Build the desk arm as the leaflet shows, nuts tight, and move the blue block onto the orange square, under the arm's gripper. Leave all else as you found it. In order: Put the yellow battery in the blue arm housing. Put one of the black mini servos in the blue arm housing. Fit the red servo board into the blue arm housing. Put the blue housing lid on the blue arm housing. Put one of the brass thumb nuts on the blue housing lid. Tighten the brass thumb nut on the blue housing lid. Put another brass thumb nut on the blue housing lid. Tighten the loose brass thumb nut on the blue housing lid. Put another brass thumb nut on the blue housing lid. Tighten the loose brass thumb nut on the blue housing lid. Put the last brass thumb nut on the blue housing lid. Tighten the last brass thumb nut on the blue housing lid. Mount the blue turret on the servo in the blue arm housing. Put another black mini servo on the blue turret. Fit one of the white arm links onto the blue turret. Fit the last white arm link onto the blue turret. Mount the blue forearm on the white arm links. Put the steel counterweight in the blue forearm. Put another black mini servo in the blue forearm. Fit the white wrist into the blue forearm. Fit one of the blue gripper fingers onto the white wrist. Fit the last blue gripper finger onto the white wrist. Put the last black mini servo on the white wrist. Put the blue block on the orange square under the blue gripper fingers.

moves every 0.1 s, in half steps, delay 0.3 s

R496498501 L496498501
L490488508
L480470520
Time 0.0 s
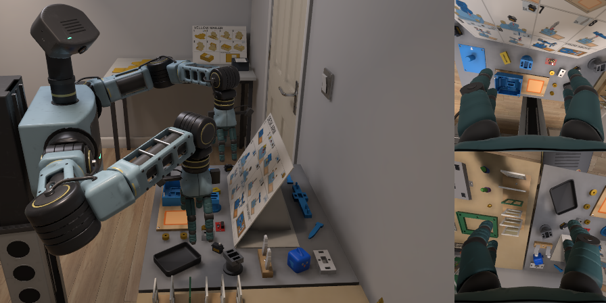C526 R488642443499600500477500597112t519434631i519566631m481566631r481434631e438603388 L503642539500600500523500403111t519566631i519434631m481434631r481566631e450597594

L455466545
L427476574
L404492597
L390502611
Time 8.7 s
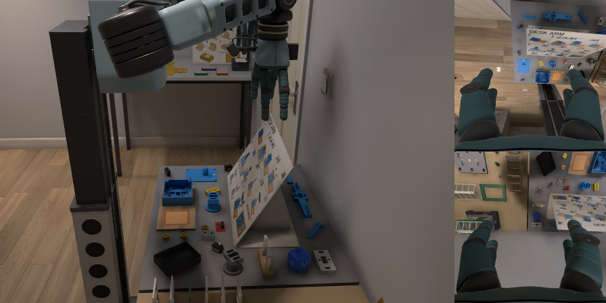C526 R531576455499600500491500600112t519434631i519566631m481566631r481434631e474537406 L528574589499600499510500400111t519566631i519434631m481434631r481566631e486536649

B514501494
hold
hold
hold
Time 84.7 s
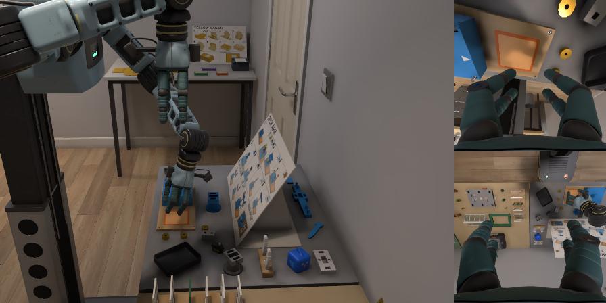C526 R477576448499600500493500600112t519434631i519566631m481566631r481434631e419537402 L465680514471595487541500409042t519529631i519471631m481470631r481530631e443600583

L489514453496376500500
L489514453496374500500
L489514451496374500500
L487514451496374498500e452524471
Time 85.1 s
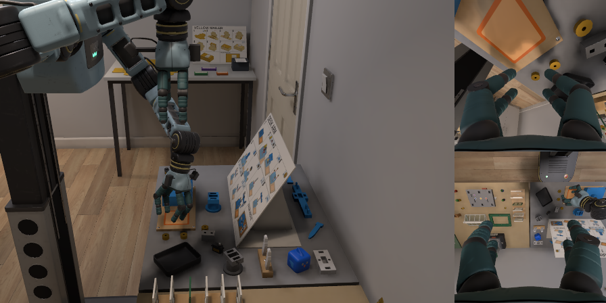C526 R477576448499600500493500600112t519434631i519566631m481566631r481434631e419537402 L464683507485595472589501454042t519529631i519471631m481470631r481530631e435606585

L489512451496382498500e470512464
L490508465496414498500e490502471
L493502480498450498500
hold
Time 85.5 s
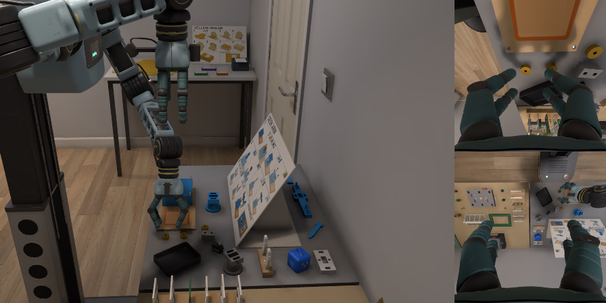C526 R477576449499600500493500600112t519434631i519566631m481566631r481434631e419537402 L463685499506594468598501520042t519529631i519471631m481470631r481530631e427610582

hold
hold
hold
hold
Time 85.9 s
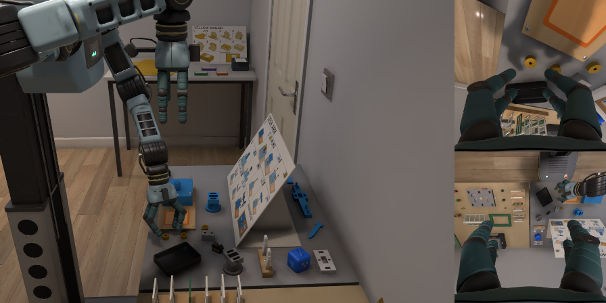C526 R477576448499600500493500600112t519434631i519566631m481566631r481434631e419537402 L463686495516594470588500547042t519529631i519471631m481470631r481530631e427610580

L498516500t500495500i500505500m500505500r500495500e509496493
L500534500e515492487
L500544502t500495500i500505500m500505500r500495500e517490483
L502540504t500495500i500505500m500505500r500495500e513490483
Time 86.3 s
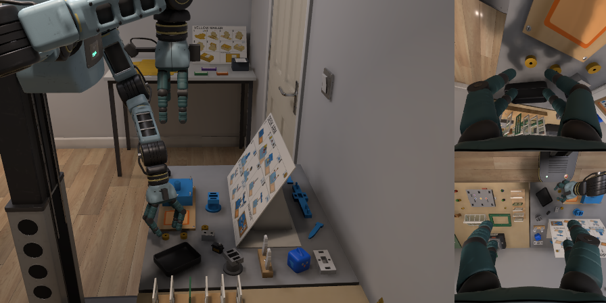C526 R477576448499600500493500600112t519434631i519566631m481566631r481434631e419537402 L462686495516594470588500548041t519528631i519471631m481471631r481529631e427610579

L500526504t500495500i500505500m500505500r500495500e509494489
Lt500495500i500505500m500505500r500495500e505496492
Lt500495500i500505500m500505500r500495500
Lt500495500i500505500m500505500r500495500
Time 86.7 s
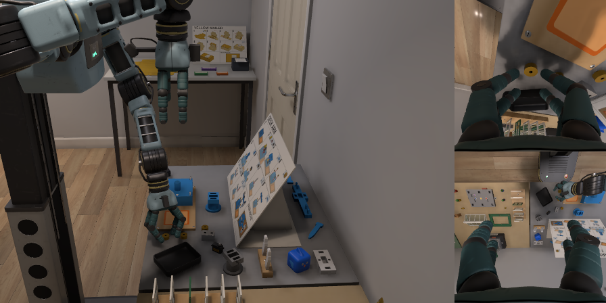C526 R477576448499600500493500600112t519434631i519566631m481566631r481434631e419537402 L463692495516594470588500547029t519522631i519477631m481476631r481523631e429609577

L498500502t500495500i500505500m500505500r500495500
Lt499500500i500501500m500505500r500495500
Lt500501500m500505500r500495500
Lm500505500r500495500
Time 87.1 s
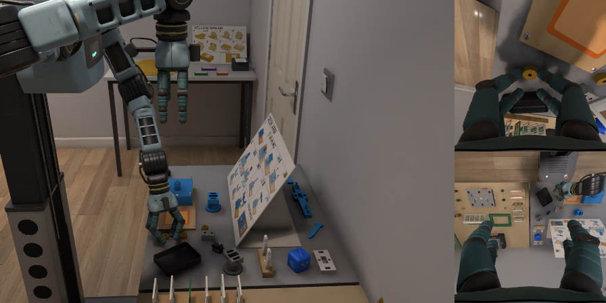C526 R477576448499600500493500600112t519434631i519566631m481566631r481434631e419537402 L463693495516594470588500547019t519517631i519482631m481483631r481517631e430608577

Lm500505500r500495500
Lm500505500r500495500
L498500502m500505500r500495500
Lm500505500r500495500
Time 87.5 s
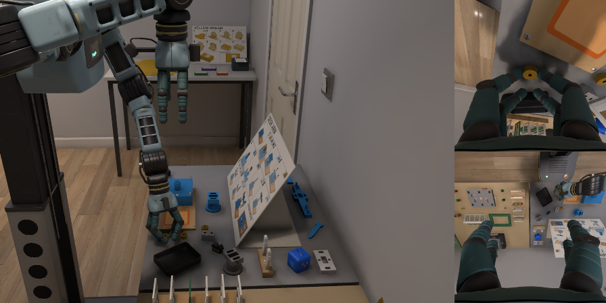C526 R477576448499600500493500600112t519434631i519566631m481566631r481434631e419537402 L463693495516594470588500547020t518518631i519482631m481488631r481511631e429608577

Lt500498500i500502500m500501500r500499500
Lt500493498i500510497m500507496r500493496
Lt500488495i500517493m500515492r500486492
Lt500486494i500522490m500519489r500481489
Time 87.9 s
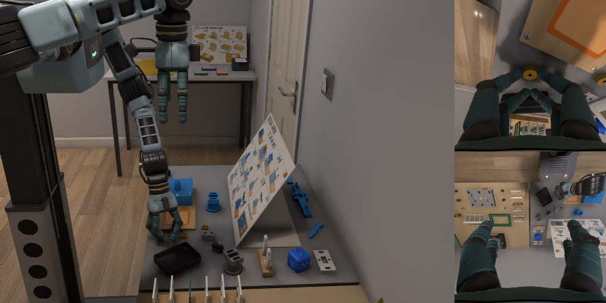C526 R477576448499600500493500600112t519434631i519566631m481566631r481434631e419537402 L463693495516594470588500547020t518518631i519482631m481493631r481507631e429608576

Lt500491496i500515494m500512494r500488494
Lt500496499i500509497m500506497r500494497
hold
hold
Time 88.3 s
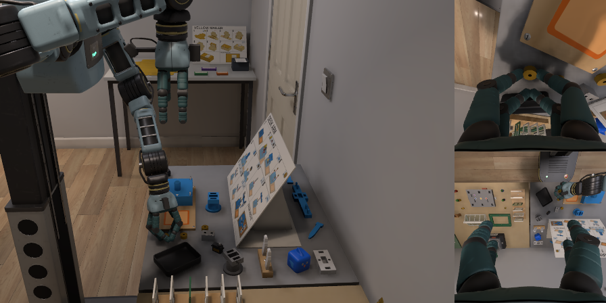C526 R477576448499600500493500600112t519434631i519566631m481566631r481434631e419537402 L463694495516594470588500547015t518515630i519484631m481494630r481505630e429608576

L497476512498504500500t500494498m500507497e520494525
L492454528498512500500e532490556
L486442563498528500500e540484597
L477444597500544502500t500493498i500511496m500509496r500491496
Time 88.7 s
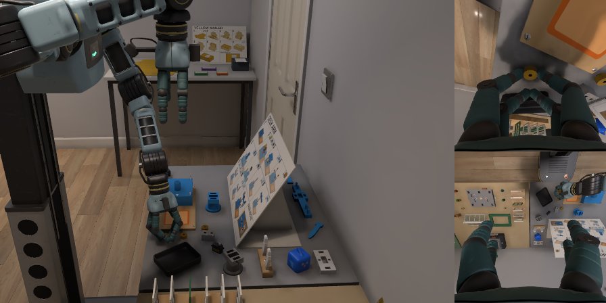C526 R477576448499600500493500600112t519434631i519566631m481566631r481434631e419537402 L463693496516594470588500547016t518516631i519484631m481494630r481506630e430608577

L474448623500556504500t500491497i500513495m500511495r500489495
L471450634500562504500t500490496i500515494m500513493r500487493
L471452638500566504500t500489496i500517493m500515492r500485492
L471456636500566504500t500488495i500519492m500517491r500483491
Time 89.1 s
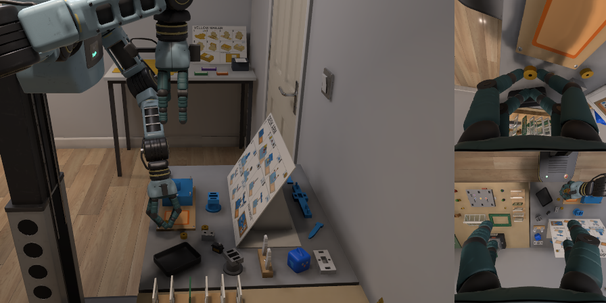C526 R477576448499600501493499600112t519434631i519566631m481566631r481434631e419537402 L460685507510594467595500530016t518516631i519484631m481494630r481506630e435605594

L471470626500562504500t500488495i500520491m500517490
L474486611500554504500
L481496579500538504500
hold
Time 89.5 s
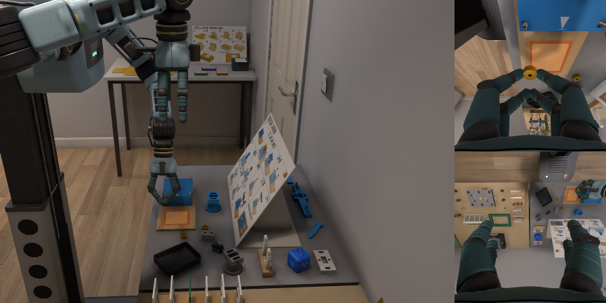C526 R477576449499600500493499600112t519434631i519566631m481566631r481434631e419537402 L456678528498594466600501497015t518515630i519484631m481495630r481505630e438597615

L495500520502510502500
Lt500492497i500514494m500511494r500489494
Lt500496499i500509497m500506497r500494497
hold
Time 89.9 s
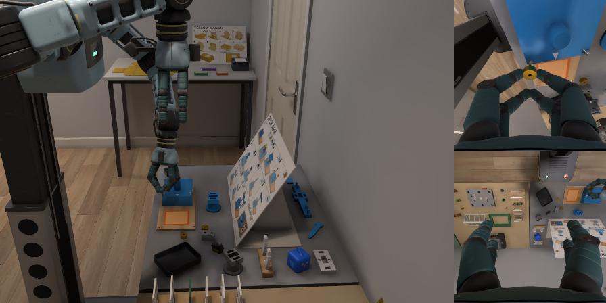C526 R477576449499600500493500600112t519434631i519566631m481566631r481434631e419537402 L454677537491594466598502481015t518515630i519484631m481495630r481505630e437593621

hold
Lt500494498
L496502502
L496504502500502500500
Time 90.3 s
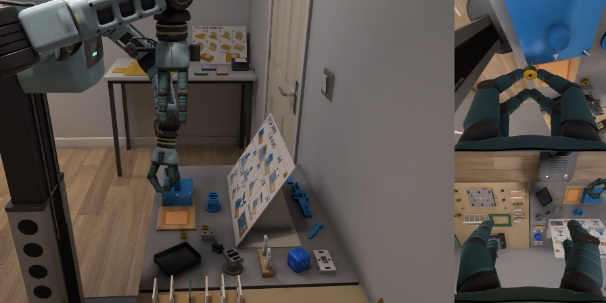C526 R477576448499600500493500600112t519434631i519566631m481566631r481434631e419537402 L454678538490594467598503480016t518516631i519484631m481494630r481506630e438593621

L496508500
L498512500
L498514502
L498514502
L498514502
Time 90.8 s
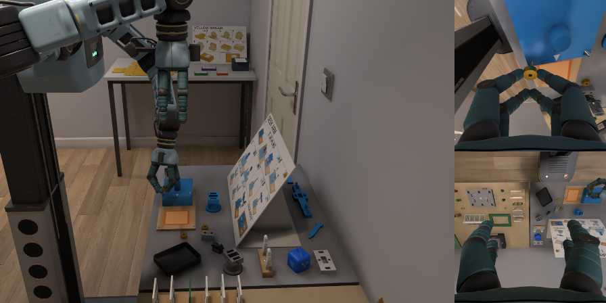C526 R477576449499600500493500600112t519434631i519566631m481566631r481434631e419537402 L453678538490594468598503479016t518516631i519484631m481494630r481506630e438593621

L498512502
hold
hold
Lt500493498i500511496m500509496r500491496
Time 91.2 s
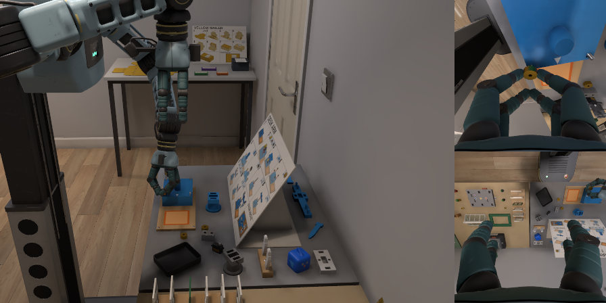C526 R477576449499600500493500600112t519434631i519566631m481566631r481434631e419537402 L453681538490594468598503479016t518516631i519484631m481494630r481506630e437594620

Lt500492497i500513495m500511495r500489495
L498500502t500490497i500515494m500513494r500487494
Lt500489496i500517493m500515492r500485492
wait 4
L496500500t500490497i500515494m500513494r500487494
Lt500496498i500507497m500506497r500494497
Lt500501500i500499500m500499500r500501500
Lt500503500i500497500m500497500r500503500
Lt500504500i500495500m500496500r500504500
hold
Li500499500
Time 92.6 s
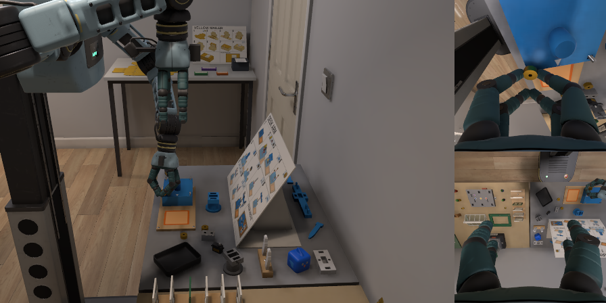C526 R477576449499600500493500600112t519434631i519566631m481566631r481434631e419537402 L453681538490594468598503479018t518517631i519483630m481493630r481507630e437594620

Lt500499500i500501500m500492500r500508500
Lm500492501r500509501
Lm500492501
Lr500505501
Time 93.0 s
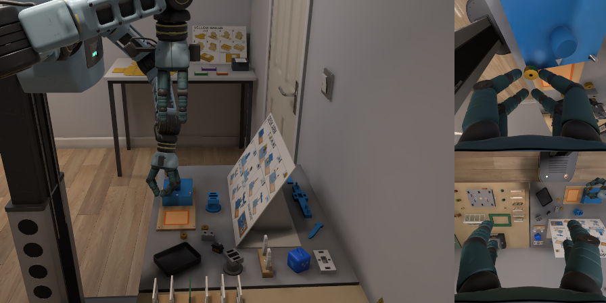C526 R477576448499600500493500600112t519434631i519566631m481566631r481434631e419537402 L453681537490594468598503479025t518520630i519479630m481490630r481510630e437594620

hold
hold
L497500522517498493500i500500501
L496502536531498486500t500500501
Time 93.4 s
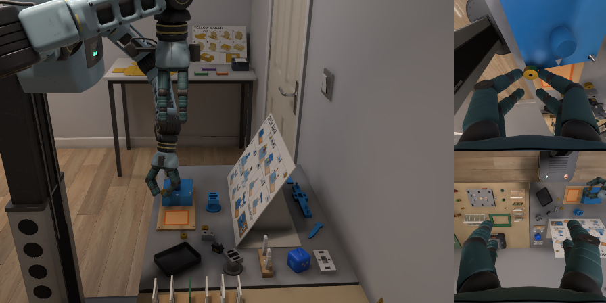C526 R477576449499600500493500600112t519434631i519566631m481566631r481434631e419537402 L453681537490594468598503479022t518519630i519481630m481481631r481519631e437594620

L482502529533498486500
L468502506
L464500471
L472500446
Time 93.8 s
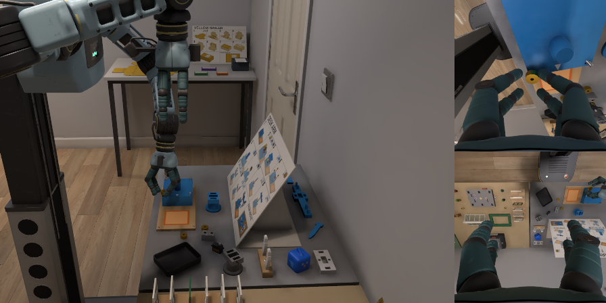C526 R477576449499600500493500600112t519434631i519566631m481566631r481434631e419537402 L453682541495597478598501480022t518519631i519481631m481481631r481519631e437594620

L496498438t500497499
L518498443t499491498
L540498473t499489497
L550498501t499495499
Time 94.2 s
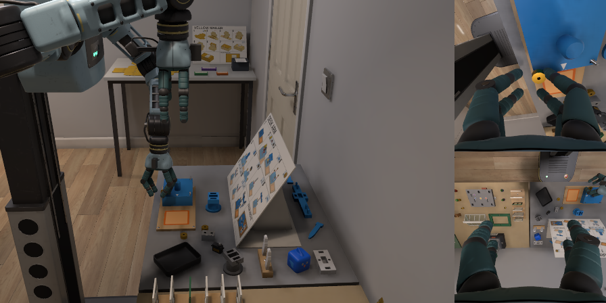C526 R478576449499600500493500600112t519434631i519566631m481566631r481434631e419537402 L450682536497598483598500481030t519527633i519481631m481481631r481519631e438597614

L544500537t499500500
L530500560t500502501
L500500566
L474500556i500509498
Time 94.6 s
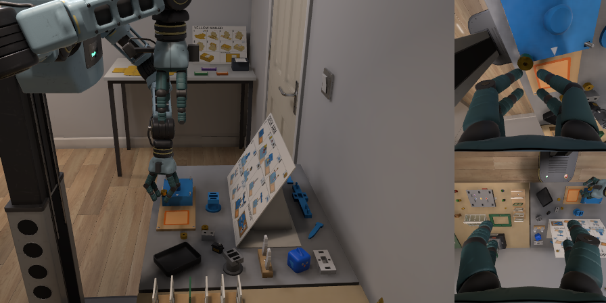C526 R477576448500600501493499600112t519434631i519566631m481566631r481434631e419537402 L456682533496598483598500480022t518517631i519479632m481481631r481519631e440597611

L452500525i500512497
L444500496i500505498e487506507
L452500465i500501500e497514480
L468500444e507518458
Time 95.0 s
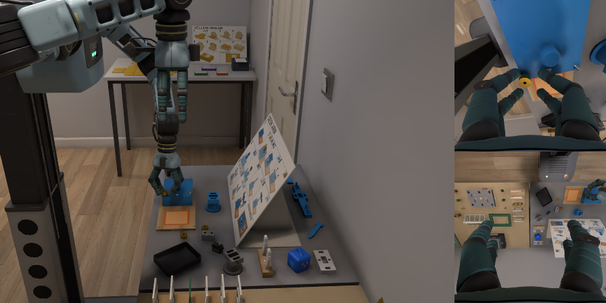C526 R477576449499600500493500600112t519434631i519566631m481566631r481434631e419537402 L454682542496598483598500481023t518519631i519480631m481481631r481519631e438595618

L494498435e515516449
L518500445t499491498
L540498475t499490497
L550498505t500496499
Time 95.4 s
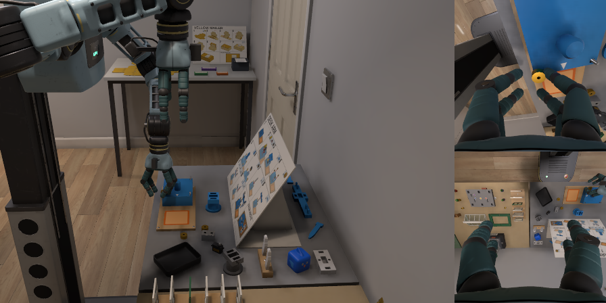C526 R478576449499600500493500600112t519434631i519566631m481566631r481434631e419537402 L450682536497598483598500481030t519527633i519481631m481481631r481519631e438597614

L545498539t500501500
L530500560
L500500564
L474502554i500510498
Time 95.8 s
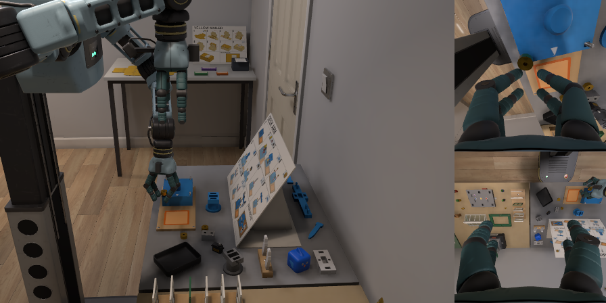C526 R477576448500600500493500600112t519434631i519566631m481566631r481434631e419537402 L456682534496598483598500480023t518518631i519479632m481481631r481519631e440597611

L452500525i500512497
L444500496i500505498
L452500465i500501499
L468500444i500499500
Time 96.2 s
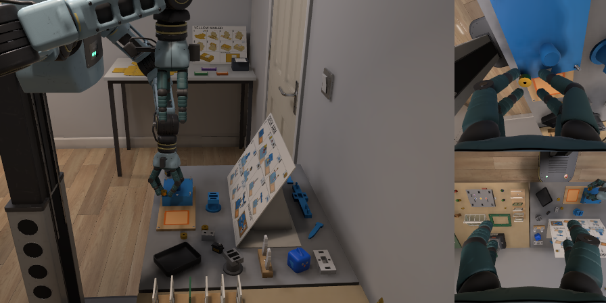C526 R477576449499600500493500600112t519434631i519566631m481566631r481434631e419537402 L454682542496598483598500481024t518520631i519480631m481481631r481519631e438595618

L494498437t500497500
L520498447t499491499
L540498475t499489498
L552498504t499496499e523486492
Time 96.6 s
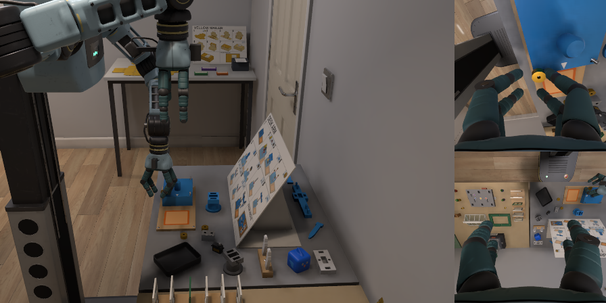C526 R478576449499600500493500600112t519434631i519566631m481566631r481434631e419537402 L450682538497598483598500481031t519529632i519481631m481481631r481519631e437597616

L546500537t500500499
L530500560t500502500
L500500566
L474502558i500510499
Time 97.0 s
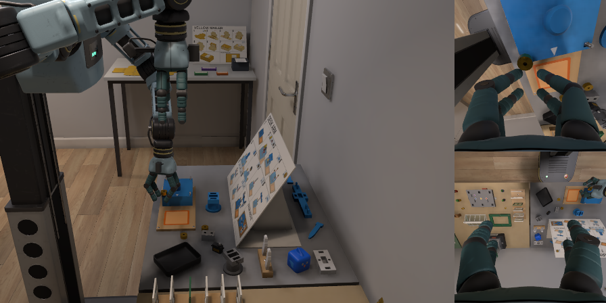C526 R477576448500600500493499600112t519434631i519566631m481566631r481434631e419537402 L455682533496598483598500480020t518518631i519481631m481481631r481519631e439598611

L452500527i500513498
L442500496i500506499
L452498465i500501499
L468500442i500499500
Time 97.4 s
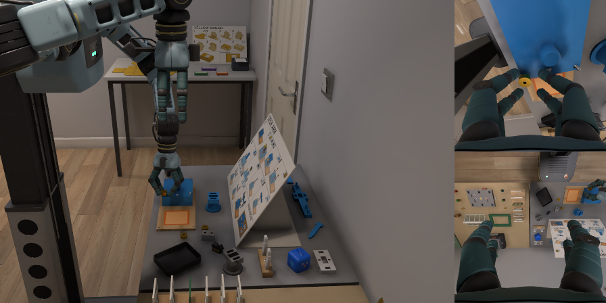C526 R477576449499600500493500600112t519434631i519566631m481566631r481434631e419537402 L455682542497598483598500481025t518519631i519478632m481481631r481519631e439595617

L494498435
L518500445t499491499
L540498475t499490498
L552498506t500496499
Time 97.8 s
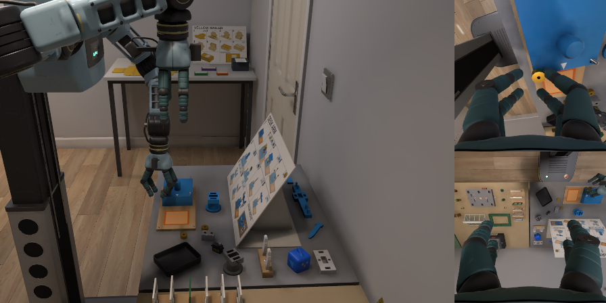C526 R478576449499600500493500600112t519434631i519566631m481566631r481434631e419537402 L450682536497598483598500481030t519527632i519481631m481481631r481519631e437598614

L545498539t500499500
L530500560t500501500
L500500566e491480547
L474502556t500501500i500510498e485486545
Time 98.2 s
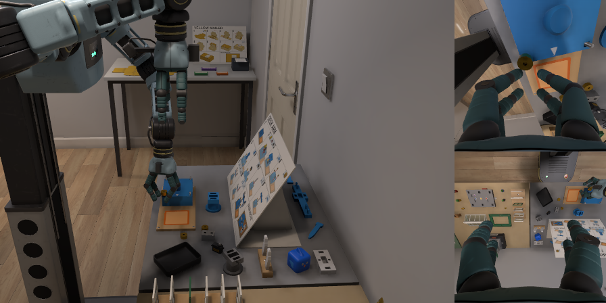C526 R477576448500600500493500600112t519434631i519566631m481566631r481434631e419537402 L456682534496598483598500480022t518518631i519479631m481481631r481519631e440597611

L452500525i500512498
L444500496i500505499
L452498465i500501500
L468500444i500499500
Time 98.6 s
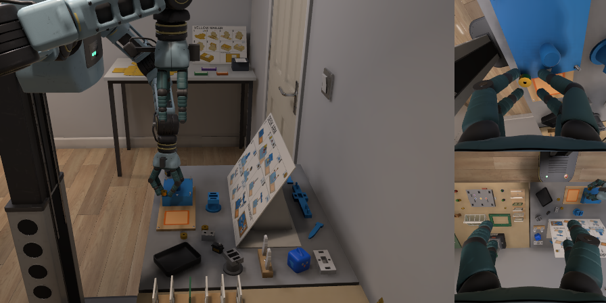C526 R477576449499600500493500600112t519434631i519566631m481566631r481434631e419537402 L454682542496598483598500481023t518519631i519480631m481481631r481519631e438595618

L494498435
L518500445t499492499
L540498475t499490498
L552498504t500496499
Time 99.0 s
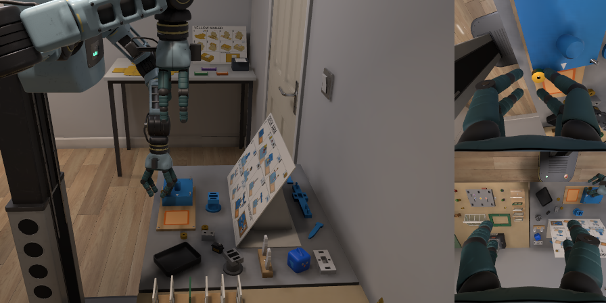C526 R478576449499600500493500600112t519434631i519566631m481566631r481434631e419537402 L450682536497598483598500481030t519527632i519481631m481481631r481519631e437598614

L545500539t500499500
L530500560t500501500
L500500566
L476500559t500501500i500510498
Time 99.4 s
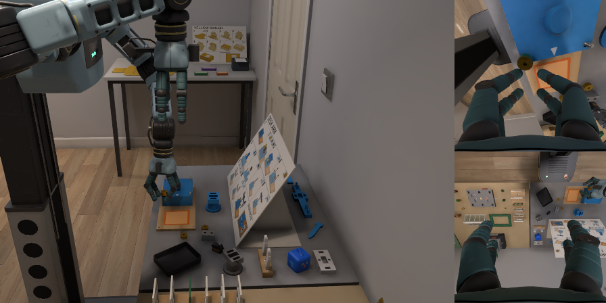C526 R477576448500600500493500600112t519434631i519566631m481566631r481434631e419537402 L456682533496598483598500480023t519518631i519479631m481481631r481519631e440597611

L470500534i500512498
L475500516i500505499
L486500505i500501500
hold
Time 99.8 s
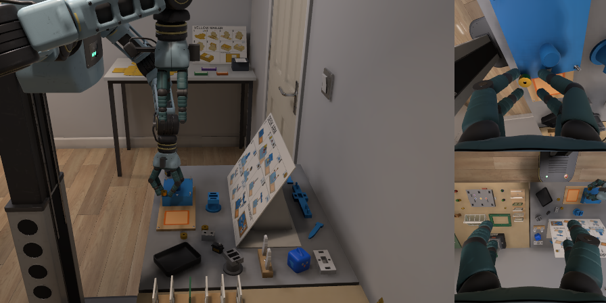C526 R477576449499600500493500600112t519434631i519566631m481566631r481434631e419537402 L455682542497598483598500481023t519519631i519480631m481481631r481519631e437595618

hold
Li500499500
hold
hold
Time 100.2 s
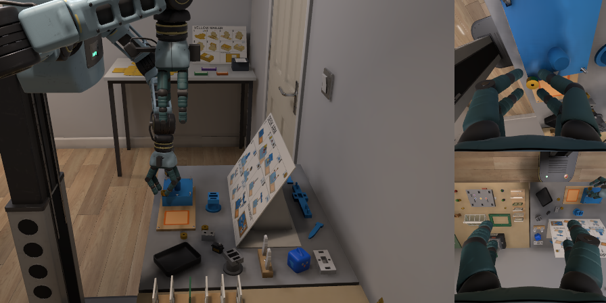C526 R477576448499600500493500600112t519434631i519566631m481566631r481434631e419537402 L453682543497598483598500481022t519519631i519481631m481481631r481519631e436595619

L482500493
L467500482
L461500459e502514474
L472498442
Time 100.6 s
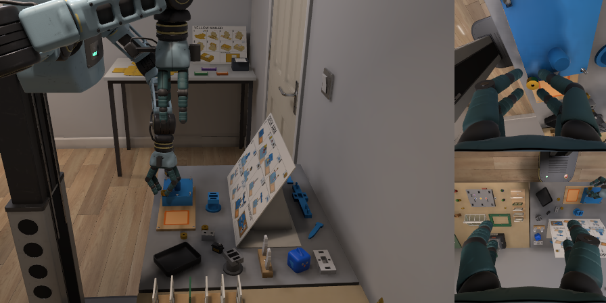C526 R477576449499600500493500600112t519434631i519566631m481566631r481434631e419537402 L453682543496598483598500481022t519519631i519480631m481481631r481519631e436595619

L496498436
L520498443t499492499
L540498473500500500500t499489498
L552498504t499495499
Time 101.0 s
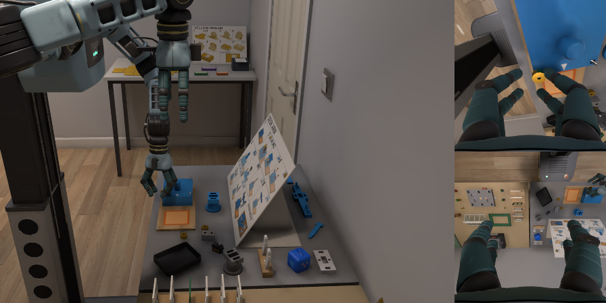C526 R478576449499600500493500600112t519434631i519566631m481566631r481434631e419537402 L450682538497598483598500481032t520528632i519480631m481481631r481519631e436597617

L546500537t500499500
L530500560t500501500
L500500566
L474500556t500501500i500510498
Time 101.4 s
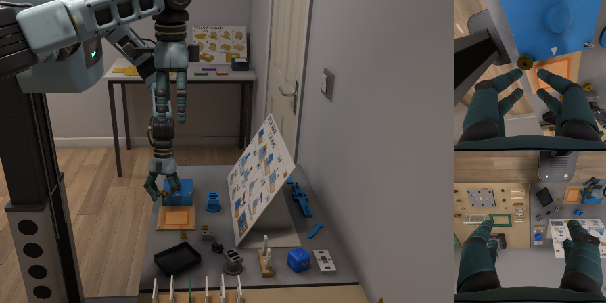C526 R477576448500600501493499600112t519434631i519566631m481566631r481434631e419537402 L456682533496598483598500481023t518518631i519479631m481481631r481519631e440597611

L452500525i500513498
L444500496i500505499
L450500465i500501500
L468498444
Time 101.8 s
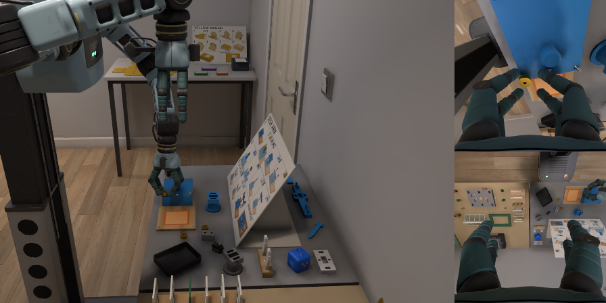C526 R477576449499600500493500600112t519434631i519566631m481566631r481434631e419537402 L455682542497598483598500481023t519519631i519480631m481481631r481519631e437596618

L494498435i500499500
L518500445t499492499e525508450
L540500475t499490498
L550498505
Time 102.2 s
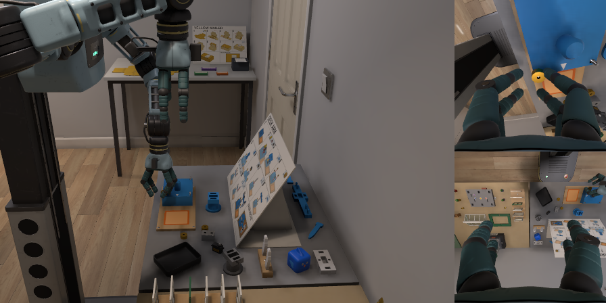C526 R478576449499600500493500600112t519434631i519566631m481566631r481434631e419537402 L450682536497598483598500481030t519527632i519481631m481481631r481519631e436598614

L545498539t500499500
L530500560t500501501
L500500566
L474500556t500501500i500510498
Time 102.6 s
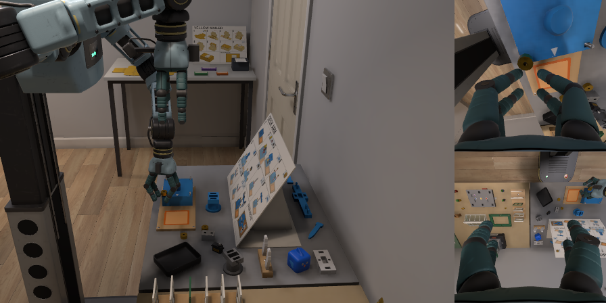C526 R477576448500600500493499600112t519434631i519566631m481566631r481434631e419537402 L456682534496598483598500481022t518518630i519479631m481481631r481519631e440597611

L452500525i500512498
L444500496i500505499
L450500463i500501500
L468500442i500499500
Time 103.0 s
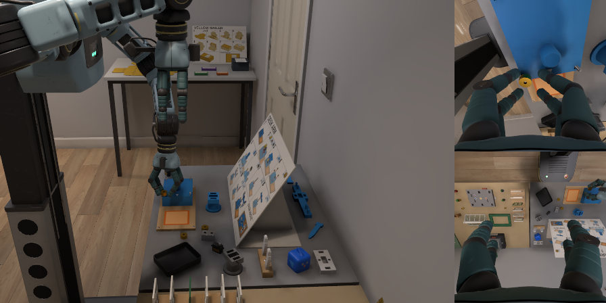C526 R477576449499600500493500600112t519434631i519566631m481566631r481434631e419537402 L455682542497598483598500481024t519519631i519479631m481481631r481519631e438595617

L496498436
L520500445t499492499
L540498475t499489498
L550498505t499496499
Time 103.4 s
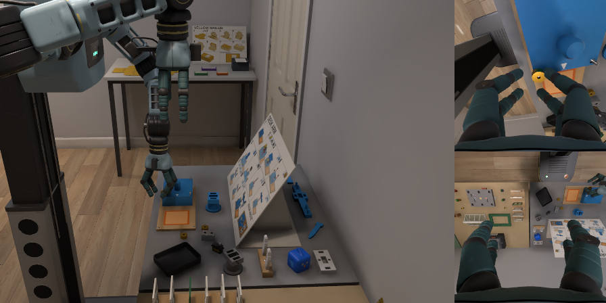C526 R478576449499600500493500600112t519434631i519566631m481566631r481434631e419537402 L450682536497598483598500481030t519528632i519481631m481481631r481519631e436598614

L543500539t500499500
L532500560t500501500
L502500564
L474500556t500501500i500510498e485486545
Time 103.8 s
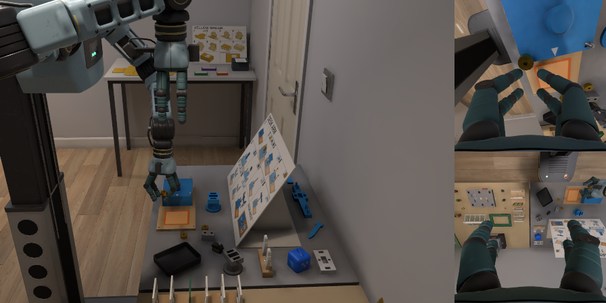C526 R477576448500600500493499600112t519434631i519566631m481566631r481434631e419537402 L456682534496598483598500481023t518518631i519479631m481481631r481519631e439598611

L452500525i500512498
L444500496i500505499
L450500465i500501500
L468500444
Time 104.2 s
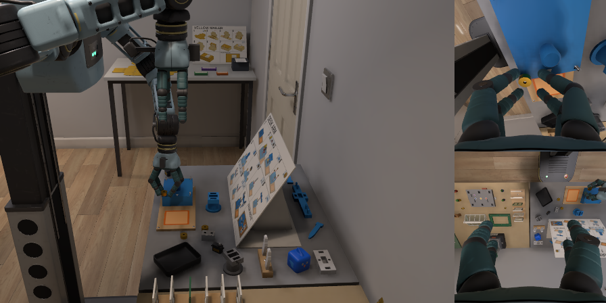C526 R477576449499600500493500600112t519434631i519566631m481566631r481434631e419537402 L455682542497598483598500481023t518519631i519480631m481481631r481519631e437596618

L494498435
L518500445t499492499i500499500
L540498475t499490498
L552498506
